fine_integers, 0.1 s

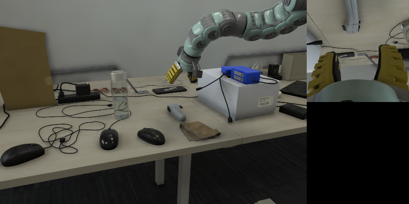R 569 164 169, 52 -3 -86, 6 100 0, 63. Camera -242 732 437, 82 -46 -35, -49 -87 0
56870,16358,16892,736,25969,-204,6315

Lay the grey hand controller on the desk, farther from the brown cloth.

56822,16269,14492,737,25965,-204,6196
